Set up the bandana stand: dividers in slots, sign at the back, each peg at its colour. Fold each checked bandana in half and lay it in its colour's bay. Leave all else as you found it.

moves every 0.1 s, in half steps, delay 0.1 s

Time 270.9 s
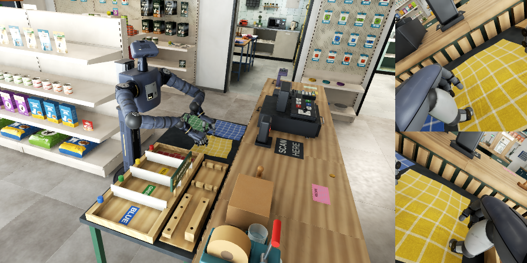C529 R517720606527596510592478467024t515519624i516573626m506544574r490540566l478539560e418658563 L532720645515596476408522533024t515480625i515426626m507457574r490460566l479461560e512686746

R514502495t500502499i500495499l500500499 L513502497501498502500t500497499i500508499
R514502495t501510498i501488498m500500498r500500498l501500498 L513502497t500500499i500502500
R514502495500498502500t500501500i499500500m500500501r500500501l501500500 L514502495t499500500i500499500
R516502493i499504501m500500501r500500501 L514504495500500502500t500501500i500497500
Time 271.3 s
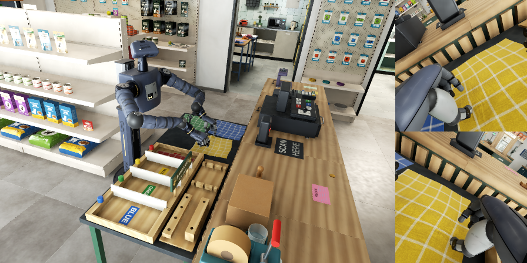C529 R520721605526596511592479467017t516524624i516568625m506544574r490540565l478539559e421658563 L534720645513596476407520532019t515478624i515431625m507457574r490460566l479461560e512686745

R515504495r500500501l500500501 L514502495
R514504495501500502500 L513502497501500502500
R514502495 L513502497e505490495
R514500493 L514502495500498502500
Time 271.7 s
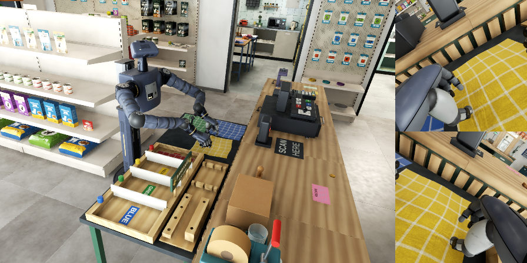C529 R523722604524596512593481468020t515522624i515571626m506544574r490540566l479539560e423658565 L537721644512597477407519532021t515479624i515428625m507457574r490460566l479461560e512685744

R514502495500498502500 L515502497500498502500
R514504495 L511504496
R513504497501500502500 L511506496
R509508498 L507508497
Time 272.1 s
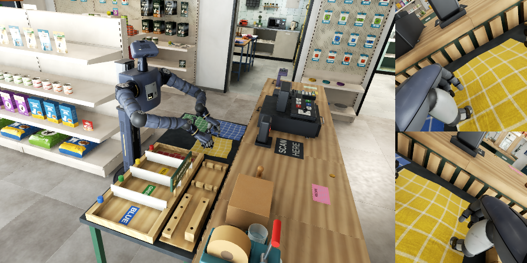C529 R527722602523597512593482469020t515522624i515571626m506544574r490540566l479539560e425657566 L540722643511597477407518531021t515479624i515428625m507457574r490460566l479461560e513684743

R502510499500500500500 L504510499
R498514500 L502514500501500502500
R500514500 L500514502
R502514499e505504503 L498514501500500500500
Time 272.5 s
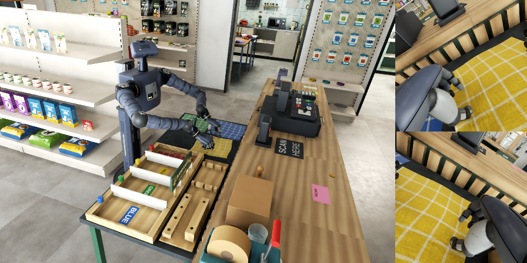C529 R527724602522597513593483469020t515522624i515571626m506544574r490540566l479539560e426658566 L541724643510597477407517531021t515479624i515428625m507457574r490460566l479461560e513685743

R500512500e505502503 L500514500
R502508500 L502510499
R504506499 L504506499
R507506497t500499500 L507506497t500499501
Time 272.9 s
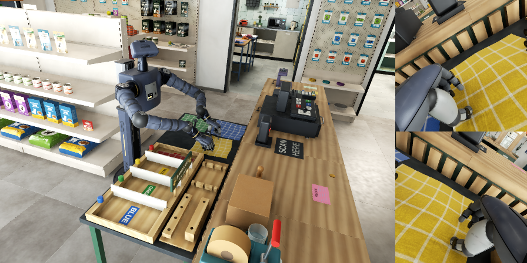C529 R528726602522597512593482468020t515523624i515571626m506544574r490540566l479539560e427659567 L541726643510597477407517531022t515479624i515428625m507457574r490460566l479461560e512686743

R509506496 L511506496
R509508496501500502500 L511508496
R509508496501500504500 L509510496501498504500t500496500
R509510496502500509500t501503500 L509512498504498509500t500494500
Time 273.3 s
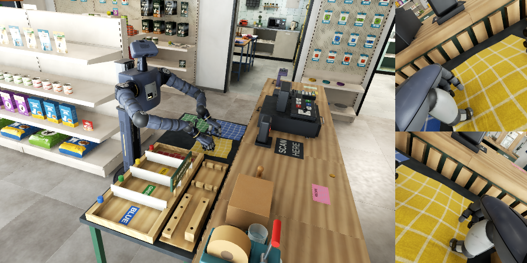C529 R529726602522597513593483469023t515519624i515571626m506544574r490540566l479539560e428658567 L542726642510597477407517532025t515482625i515428625m507457574r490460566l479461560e512685742

R507512496504500511500t501504500 L509514498505500512500
R507514497505500514500t501505500 L509514498505500512500t501493499
R507514497505500514500t501506500 L509514498505500514500t501492499
R507514497503500513500t501506500 L509514498505500514500t501491499
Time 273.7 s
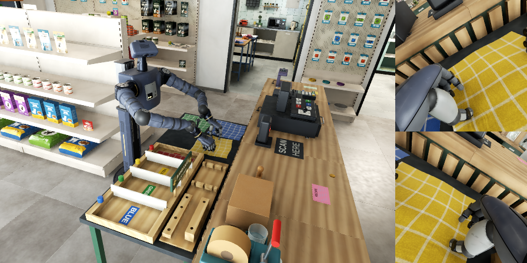C529 R529727602514598515594491468024t515519625i515571626m506544574r490540566l479539560e431656569 L542726642502598480405508532024t515482625i515428625m507457574r490460566l479461560e513684741

R505514497504500511500 L509514498504500509500t501491499
R505512497503500507500t501507500 L507512497503500505500
Rt501507499 Lt501490498
Lt501490498
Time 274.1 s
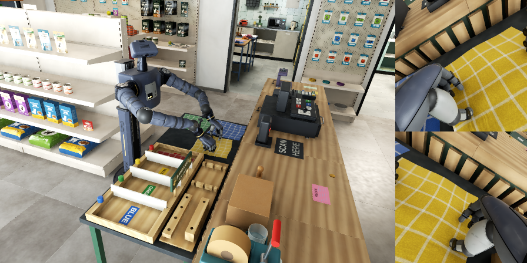C529 R529727601506598518595500468023t515520625i515571626m506544574r490540566l479539560e433654570 L543727642494598483405500532024t515481625i515428625m507457574r490460566l479461560e513683739

Rt501507499 L506510499t501489498
Rt501508499
Ri500498500
Rt501509499i500494500 Lt499498501i499503501
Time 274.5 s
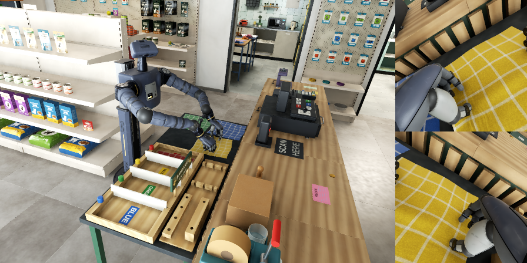C529 R529727601506598518595500468023t515520625i515571626m506544574r490540566l479539560e433654570 L543727642494598483405500532014t516472623i516430625m507457574r490460566l479461560e513683739

Rt500508500 Lt499500501
Ri500493500 Lt499499501i499504500
Rt500506500i501493500 Lt499497500i500507499
Rt500507499i501493499 Lt500496500
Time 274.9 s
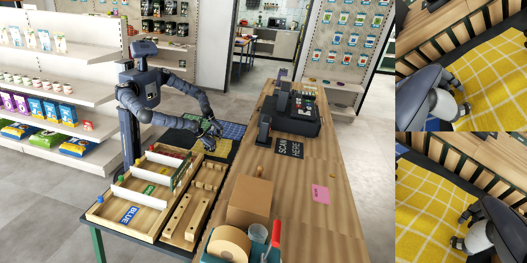C529 R530727601507598518595500468016t515524625i515566626m506544574r490540566l479539560e433654570 L543727642495598483405501532012t515471624i515431626m507457574r490460566l479461560e513683739

Rt500507499i501493499 Li501505500
Rt500508499i500494500 Lt499496500i500504500
Lt499496500i500504500
Rt500508499i500496500 Lt499495500i500505500
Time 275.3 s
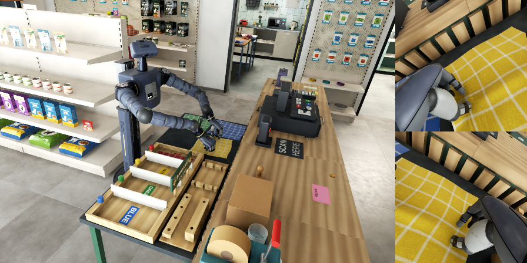C529 R529727602506598518595500468010t515526625i516558625m506544574r490540566l479539560e433654570 L543727642494598483405500532007t516469625i515438625m507457574r490460566l479461560e513683739

Rt500509499i501494499 Lt499499499i500504500
Rt500509499 Lt499500499i500504500
Rt500510499i501496500 Li500505500
Rt500511499i500497500
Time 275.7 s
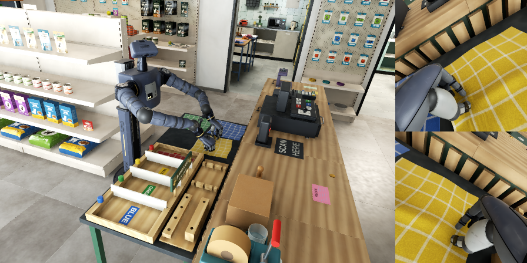C529 R529727602506598518595500468006t515527626i517552625m506544574r490540566l479539560e433654570 L543727642494598483405500532004t516469624i516443625m507457574r490460566l479461560e513683739

Rt500512498i500497499 Lt499500500i501505499
Rt500513498i500496499 Li501506499
Rt500513498
Rt500512498 Li500504499
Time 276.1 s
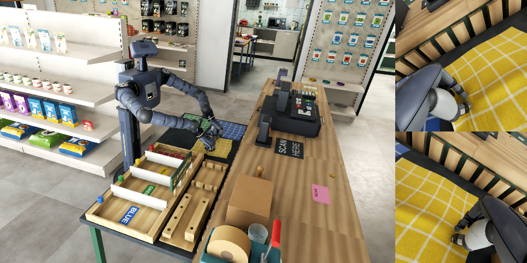C529 R529727602506598518595500468000t515529626i517546624m506544574r490540566l479539560e433654570 L543727642495598483405500532002t516470624i517448625m507457574r490460566l479461560e513683739

Rt500513498 Lt499495499
Rt500513498 Lt500487497i502511496m500500498r500499498l500499498
Lt501479493i503517492m500500497r500500497l501500497
Rt500513498 Lt502477492i504518491m500500497r500500497l501500497
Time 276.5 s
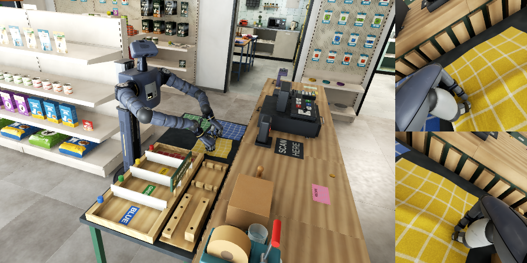C529 R529727602506598518595500468000t515534626i517547624m506544574r490540566l479539560e433654570 L543727642494598483405500532000t516468624i518454624m507457573r490460566l479461559e513683739

Ri500501500 Lt501478492m500500497r500500497l501500497
Rt501516495i501493497m500500499r500500499l500500499 Lm500500497r500500497
Rt502524491i503485493m500500497r500500497l500500497 Lm500500497r500500497l500500498
Rt503528488i504479490l501500497 Lt502478492i503517491m500500497r500500497l500500498
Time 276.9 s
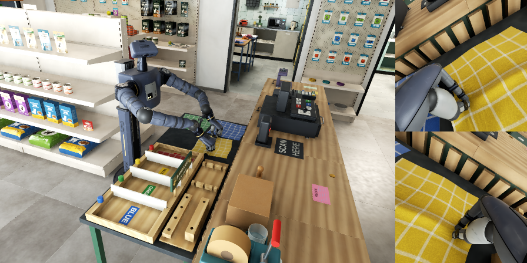C529 R529727602506598518595500468000t515537627i517548624m506544574r490540566l479539559e433654570 L543727642494598483405500532000t515466624i518457623m507457569r490460562l479461555e513683739

Rm500500497r500500497 Lm500500497l500499498
Rm500500497r500500497l501501498 Lm500500497r500499497l500499498
Rt503528489i504481490m500500497l501500498 Lm500500497l500499498
Rm500500497r500500497l500500498 Lm500499498r500499498
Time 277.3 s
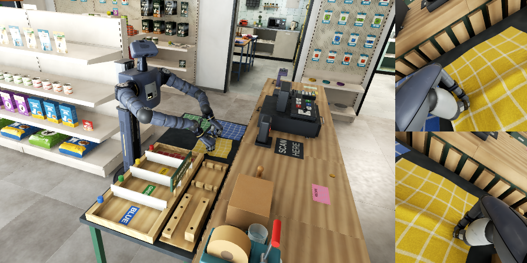C529 R529727602507598518595500468000t515537626i518545624m506544570r490540562l479539556e433654570 L543727642494598483405500532000t515466624i518457623m507457565r490460559l479460553e513683739

Rm500500497r500500497l500500498 Lr500499499l500499499
Rm500500497l500500498 Lm500499499r500499499l500499499
Rm500500497r500501497l500501498 Lm500499499r500498499
Rm500500497l500501498
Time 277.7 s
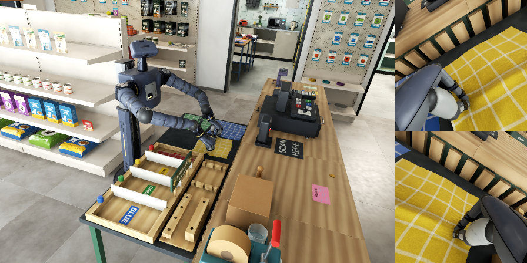C529 R529727602507598518595499468000t514537626i518545624m506544566r490540559l479540553e433654570 L543727642494598483405500532000t515466624i518457623m507456563r490459557l478459551e513683739

Rm500501498
Rm500501498r499501499l500501499 Lr499499500
hold
Rr500501499
Rr500502499
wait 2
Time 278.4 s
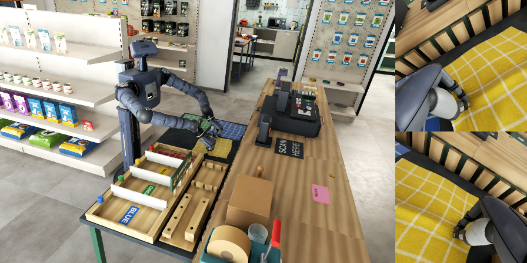C529 R529727602507598518595499468000t514537626i518545624m506545563r490543556l478541551e433654570 L543727642494598483405500532000t515466624i518457623m507455563r490457556l478458551e513683739

hold
hold
hold
hold
hold
hold
hold
hold
hold
hold
hold
Lt502477492
hold
hold
Li503517491
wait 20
R503504497e502492500 L506502499
R503496497 L506496499i503516491
R503490497t503517494i502492496m500500502r500499502l500500501 L504488501t502487496i501505497m500501503r500501502l500501501
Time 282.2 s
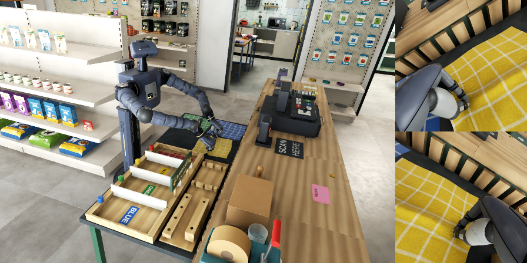C529 R530727601506598518595500468000t513538626i518546624m506545563r490543556l478541551e433653570 L543727642494598483405500532000t514465624i518457623m507455563r490457556l478458551e513683739

R498482500t502495499i498516503m500499506r500499504l500499503 L498482501t501505500i498481504m500501506r500501503l501502506e506486501
R496484501500500500500t502479499i497528501m500497509r500497507l500499505 L496486501t501518501i498474503m500502508r500502508l501502505
Rt501477500i497525501m500499508r500498508l500499504 Lt500520501i497472502m500501508r500502507l501501507
R500500500t500483499i498518499m500500503 L498500501i499482499m500500503
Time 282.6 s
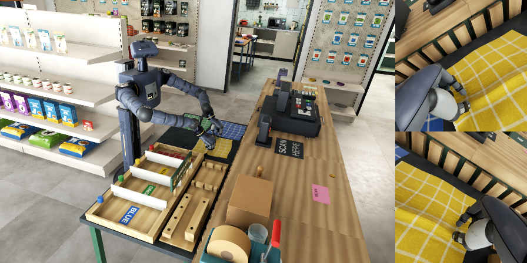C529 R529724601506598518595500468011t515528625i516565626m506542570r490541561l478540555e433651570 L543724642494598483405500532012t515473625i516436627m507457570r490459562l479461556e514681739

R500500500m500500502r500500502l500500502 Li499491499m500500502r500501503l500500502
R498498501t500498500m500501502r500500501 L496498501m500499502l500500501
R496498501 L496496501
R496498501l501500501 L496498501500498500500
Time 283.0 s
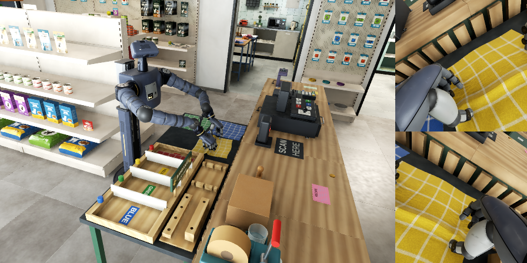C529 R529724602506598518595500468028t515517624i515577625m506543574r490540565l478540557e433651570 L542724642494598483405500532028t515483625i515423626m507457573r490460566l478461559e514681740

L498498501
R498498501
Rl500499501 L498498501
R498498501 L496498501
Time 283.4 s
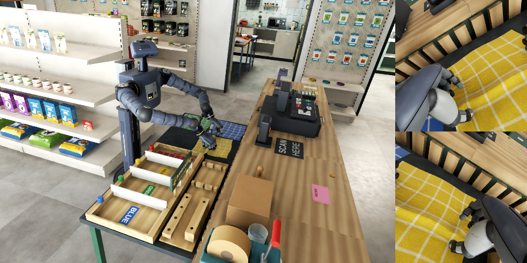C529 R529724602506598518595500468029t515516625i515577625m506544574r490540566l479540558e432651569 L542724642494598483405500531029t515484625i515423626m507456574r490460566l478461559e514682740

R498498501
Rl501500501 L498498501
R498498501498498500500 L498498501498500500500
R498498501 L496498501
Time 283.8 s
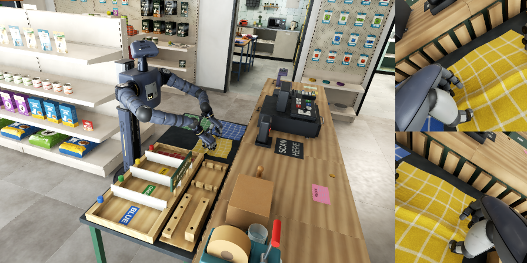C529 R528723602506598518595500468029t515516625i515577625m506544574r490540566l479539559e432651569 L541723643494598483405500531029t515484625i515423626m507456574r490460566l478461559e514681740

R498498501
R498500500
R498502500 L498502500
R498508500 L498508501
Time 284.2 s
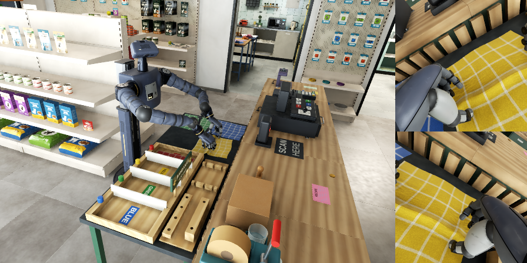C529 R528723602506598517595499469029t515516625i515577625m506544574r490540566l479539560e432651569 L541723643495598482405501531029t515484625i515423626m507456574r490460566l478461559e514682740

R500514502 L498512501
R500518500 L500514500
R500516500500500498500 L500516500
R500514500 L500516500
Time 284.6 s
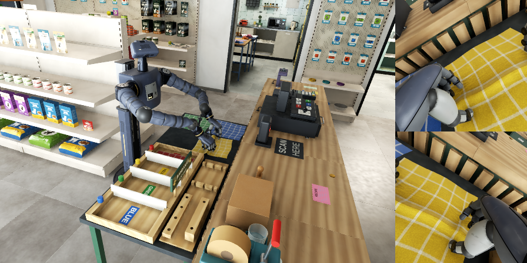C529 R528726602506598517595499469029t515516625i515577625m506544574r490540566l479539560e432652569 L541726643495598482405500531029t515484625i515423626m507456574r490460566l478461559e514683740

R500512502 L500512500
hold
hold
Lt501500500
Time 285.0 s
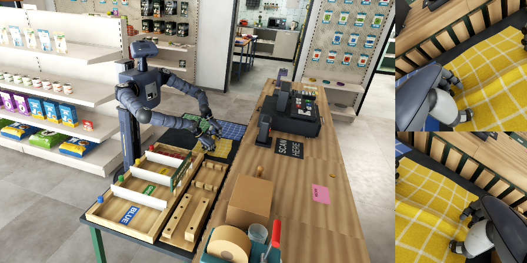C529 R528727602507598518595499469029t514517625i515577625m506544574r490540566l479539560e432653569 L541727643495598482405501531029t514483624i515423626m507456574r490460566l478461559e513684740

hold
R500508500t501505499i500496500 Lt501495500i500505500
Rt501505500
Ri500495500 Li500506500
Ri500496500 Lt500495500i500506500
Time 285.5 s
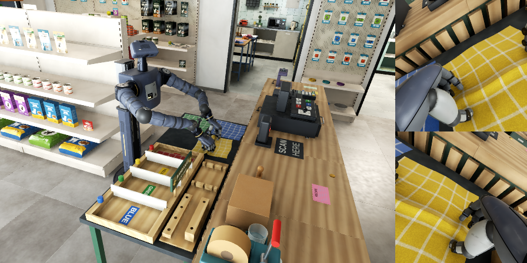C529 R528727602507598518595499469026t514517624i515574625m506544574r490540566l479539560e432653569 L540727643494598482405500531026t515482625i515427626m507456574r490460566l478461559e513684740

Rt501506500i500496500 Lt501494500i500506500
Ri500496500 Li500506500
Rt501507499i500496500 Lt501493500i500506500
Ri500496500 Li501506500
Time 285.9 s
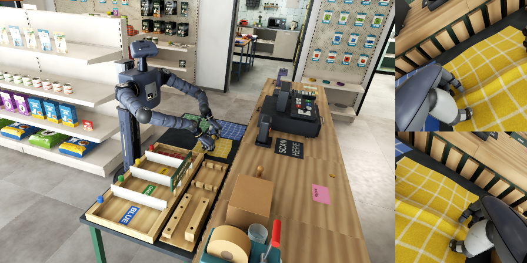C529 R527727602507598518595499469023t514518625i515569625m506544574r490540566l479539560e432653569 L540727643494598482405500531021t514481625i515434626m507456574r490460566l478461559e513684740

Ri500496500 Lt501497500i501506500
Ri500496500 Lt501497499i501506500
Rt500506500i500496500 Li500506500
Ri500496500 L502508499i500506500
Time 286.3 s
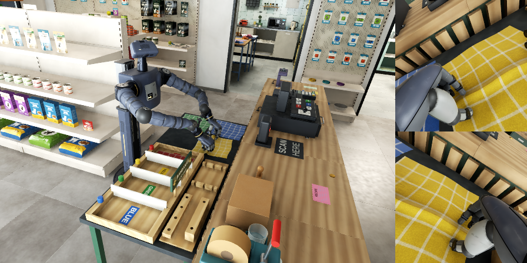C529 R527727602507598518595499469020t515519624i515565625m506544574r490540566l479539560e432653569 L540727643494598482405500531018t514482625i516441626m507456574r490460566l478461559e513684740

Ri500495500 Li501506500
Rt500508499i500495500 Li501507499
Rt501509499i501495500 Li501508498
Ri501495500 Lt501493499
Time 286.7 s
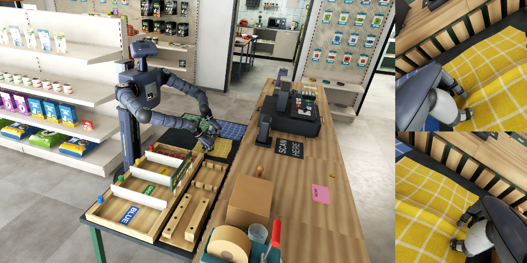C529 R527727602507598518595499469016t514520625i516559626m506544574r490540566l479539560e432653569 L540727643495598482405500531014t514482624i517449626m507456574r490460566l478461559e513684740

R502508499500500500500i501495500 Lt501484498i502511496m500500498r500499498l501500498
Rt500508500i500495500 Lt502475495i503518492m500500497r500500497
Ri500495500 Lt502474493i504519490m500500497l501500497
Rt500509499i500494499 Lt502481494m500500497r500500497
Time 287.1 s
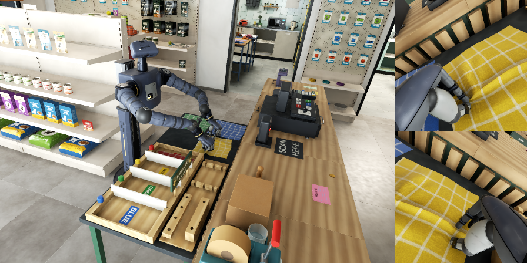C529 R528727602507598518595499469011t515523625i516554626m506544574r490540566l479539560e432653569 L540727643494598482405500531000t515470623i519461621m507456572r490460564l479461558e513684740

Rt500511499i501493498 Lm500500497r500500497l501500497
Rt500511499 Lt502481494m500500497r500500497
Rt500510499 Lm500500497r500500497l500500498
Rt501510498i501497499 Lt503481494m500500497r500499497l500500498
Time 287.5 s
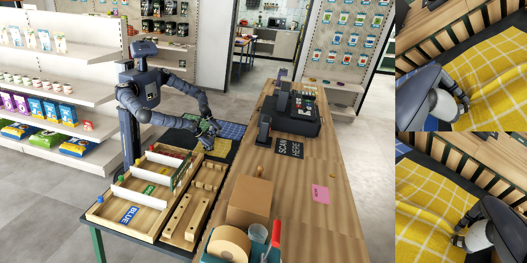C529 R527727602507598518595499469004t515526626i517547624m506544574r490540566l479539560e432653569 L540727643495598482405501531000t514469623i519461621m507456568r490460561l479461555e513684740

Rt501518495i502489496m500500497r500501498l500500498 Lt503481494m500500497l500500498
Rt502524491i503482491r500500497 Lm500500497r500499498l500499498
Rt502525491i503481490m500500497l500500497 Lm500500497r500499498
Rm500500497r500500497 Lt503480494m500499498
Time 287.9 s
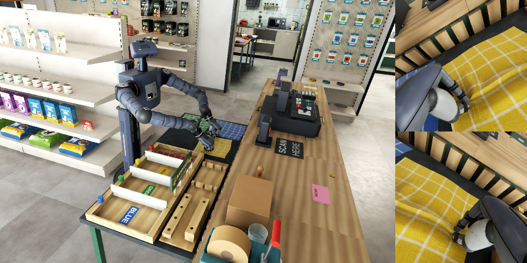C529 R528727602507598518595499469000t515532624i518545624m506544572r490540564l479539558e432653569 L540727643495598482405500531000t514468623i519461621m507456564r490459558l479460552e513684740

Ri503481490m500500497r500500497l501501498 Lr500499499l500499499
Rt502524492m500500497r500500497l501501498 Lr499499499
Rm500500497r500500497l500501498 Ll500499499
Rm500500497l500500498 Lr500498499
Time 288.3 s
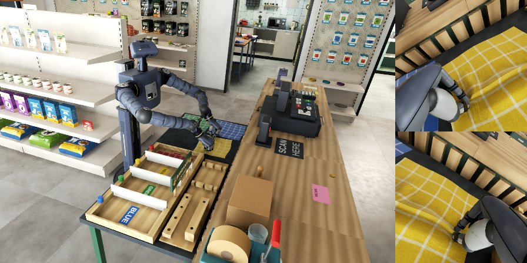C529 R528727602507598518595499469000t515532625i518545624m506544568r490540561l479540555e432653569 L540727643495598482405500531000t514468624i519460621m507455563r490458556l478459551e513684740

Rt502524491m500500497r500501497l500500498 L504504501
R502504499m500500497l500501498 L504502501r500499500
R502500499l500501498 L504498501
R500492498m500501498r499501499 L504490501
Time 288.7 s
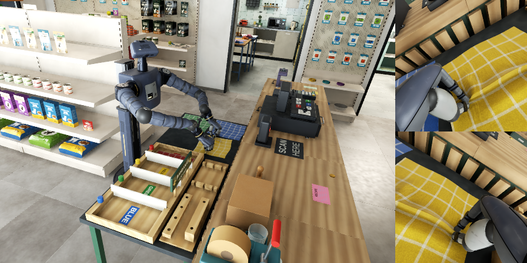C529 R528727602507598518595499469000t515533625i518545624m506544564r490541557l479541552e432653569 L540727643495598482405500531000t513467623i519460621m507455563r490457556l478458551e513684740

R500484500 L500482500t504484495i502510494
R500478500t501518495i502487494r500501499l500501499 L498478500t504491498i501504498
R500478500t501512497i501492497r500501499 L500478500t504492498i501504498
R500478500 L500480500t504490497i501507497
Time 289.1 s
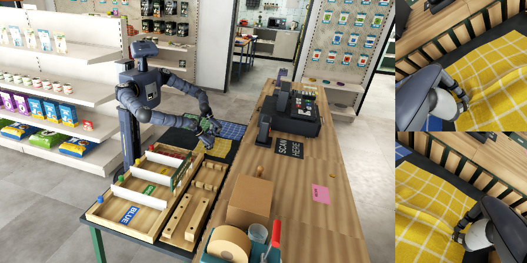C529 R528724602507598518595499469000t515533625i518545624m506545563r490542556l478542551e432652569 L541724643495598482405501531000t513467623i520459622m507455563r490457556l478458551e514683740

R500480500t501513496r500501499 L500480500t503488496i500509495
R500484500 L500484500t501495501i497491503m500502511r500503510l501503509
R500490500 L500490500t502495501
L500496500
